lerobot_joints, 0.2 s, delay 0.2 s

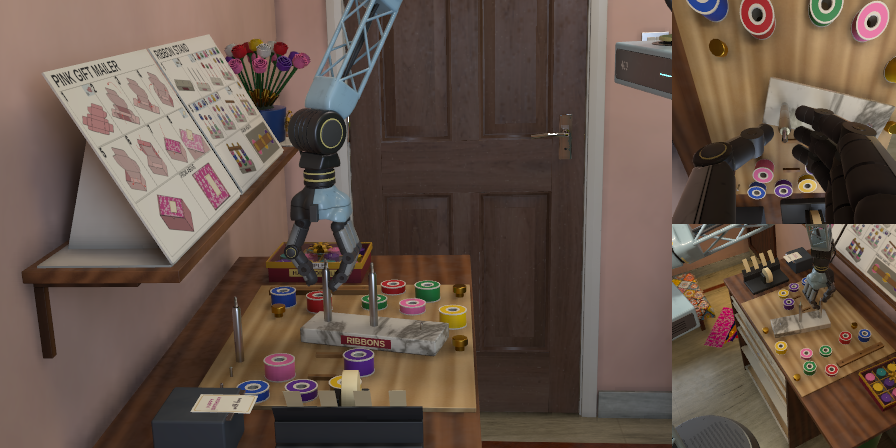R joints 21 71 29 89 -54 35 -127, 766 -3 141, 0 -1 -100, -97 25 0, 27, tips 0 -26 176, 30 23 178, 0 24 179, -30 24 178. Torso joints 860. Camera 799 1703 680, -3 -97 -25, -100 5 -4
{"j1.pos": 20.6, "j2.pos": 70.6, "j3.pos": 29.4, "j4.pos": 89.5, "j5.pos": -54.1, "j6.pos": 35.2, "j7.pos": -127.3, "grip.pos": 17, "thumb_x.pos": 0.0, "thumb_y.pos": -26.2, "thumb_z.pos": 175.9, "index_x.pos": 30.3, "index_y.pos": 23.1, "index_z.pos": 178.0, "middle_x.pos": 0.0, "middle_y.pos": 23.7, "middle_z.pos": 178.5, "ring_x.pos": -30.3, "ring_y.pos": 23.6, "ring_z.pos": 177.9, "t1.pos": 859.9}

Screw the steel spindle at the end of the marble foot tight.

{"j1.pos": 20.6, "j2.pos": 70.6, "j3.pos": 29.4, "j4.pos": 89.4, "j5.pos": -54.0, "j6.pos": 35.2, "j7.pos": -127.2, "grip.pos": 8, "thumb_x.pos": 0.0, "thumb_y.pos": -19.1, "thumb_z.pos": 175.9, "index_x.pos": 30.3, "index_y.pos": 16.4, "index_z.pos": 178.0, "middle_x.pos": 0.0, "middle_y.pos": 15.8, "middle_z.pos": 178.0, "ring_x.pos": -30.3, "ring_y.pos": 18.1, "ring_z.pos": 177.8, "t1.pos": 859.9}
